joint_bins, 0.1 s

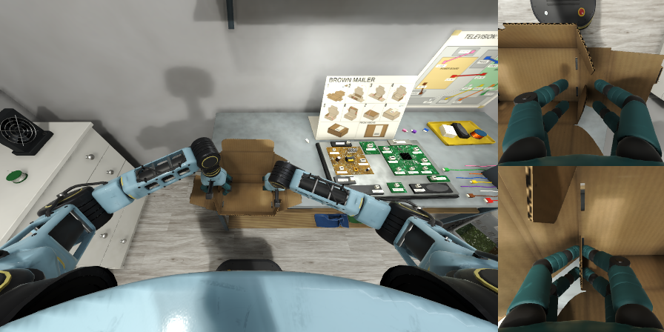R joints 34 33 -68 106 25 -82 -23, 446 -100 43, 34 -1 -94, 3 100 0, 0, tips 19 -6 130, 19 6 131, -19 7 130, -19 -6 130. L joints 43 36 -66 107 53 -93 -30, 409 118 86, 1 -1 -100, 3 100 -1, 36, tips 18 26 131, 19 -26 131, -19 -26 131, -19 26 131. Torso joints 760. Base. Head 0 56. Camera 124 0 668, 56 0 -83, 0 -100 0

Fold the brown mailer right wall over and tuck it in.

128 128 128 128 128 128 128 0 128 128 128 128 128 128 128 128 128 128 128 128 125 127 126 122 125 134 126 82 128 128 128 128 128 128 128 128 128 128 128 128 128 128 128 128 128 128
